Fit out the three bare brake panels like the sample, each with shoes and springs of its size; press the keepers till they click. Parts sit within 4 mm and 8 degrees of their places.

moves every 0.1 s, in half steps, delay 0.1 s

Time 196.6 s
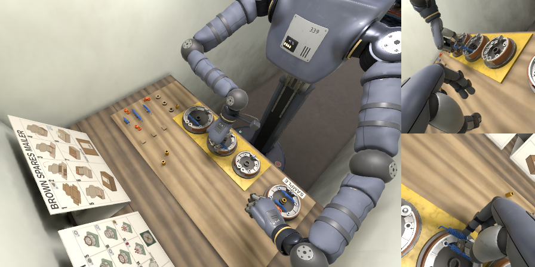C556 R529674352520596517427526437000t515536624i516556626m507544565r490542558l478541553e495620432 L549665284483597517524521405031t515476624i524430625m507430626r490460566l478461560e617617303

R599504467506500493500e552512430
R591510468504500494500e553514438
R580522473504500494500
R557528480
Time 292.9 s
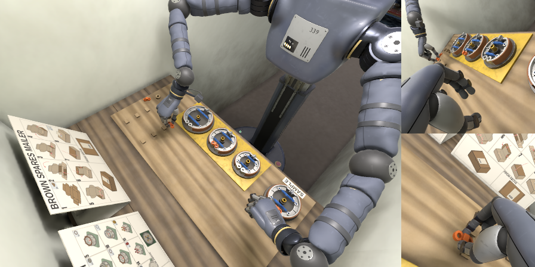C556 R474675380499600500427499432002t515534624i516557626m507545563r490543556l478541551e481596472 L549665284483597518524521405031t515476624i524430625m507430626r490460566l478461560e617617303

R571514539500504500500
R552520527
R533522517
R516516509
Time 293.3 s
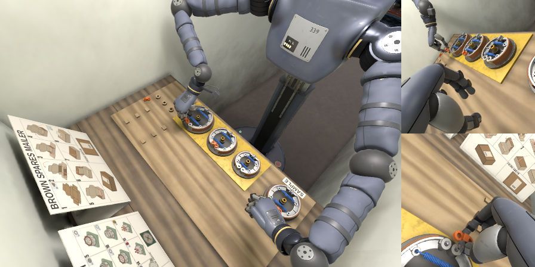C556 R489678388499600499425499434002t515534624i516557626m507545563r490543556l478541551e483600476 L549665284483597517524521405031t515476624i524430625m507430626r490460566l478461560e617617303

R505506502501500497500
hold
Rt503511497i502489497
R500500500500502500500
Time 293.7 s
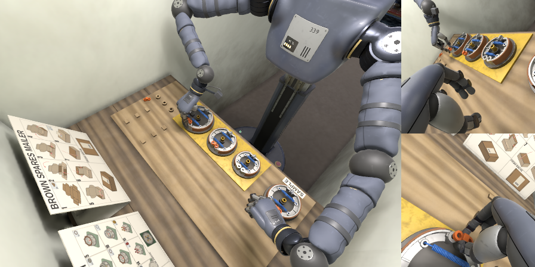C556 R491680389500600500425500434002t515534624i516557626m507545563r490543556l478541551e483601477 L549665284483597517524521405031t515476624i524430625m507430626r490460566l478461560e617617303

R499500498503506501500
R500500496503508503500t501511496
hold
R500502500
